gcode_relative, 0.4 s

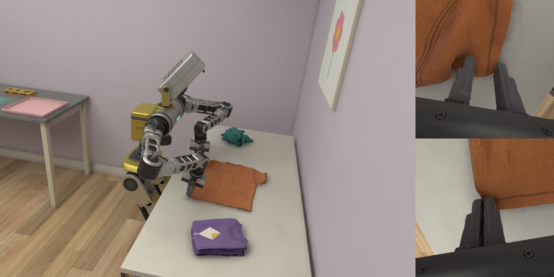R 250 -258 808, -23 9 -97, 97 -1 -23, 2. L 230 68 816, 0 -1 -100, -100 -6 0, 24. Base. Camera 514 -1608 1735, -13 90 -41, 98 18 8

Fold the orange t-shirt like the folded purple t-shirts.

T1 G91 G1 X0.0 Y0.0 Z0.0 A0.0 B0.0 C0.0 S0.0
T2 G91 G1 X1.5 Y0.2 Z-13.4
